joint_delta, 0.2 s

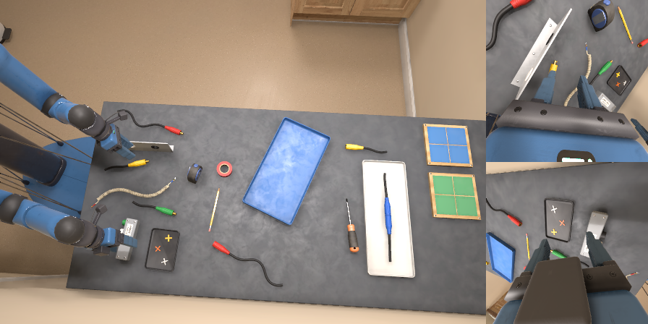R joints -2 34 91 -1 -102 64, 682 -204 157, 39 -1 -92, -82 -45 -34, 72. L joints -14 16 118 -3 -108 -125, 555 110 147, 43 -5 -90, 60 -73 33, 44. Torso joints 631. Base. Camera 1086 -135 1297, -10 28 -95, 95 32 -1

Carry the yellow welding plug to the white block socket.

R497499504497497502500 L503498504503500498500 B510480506
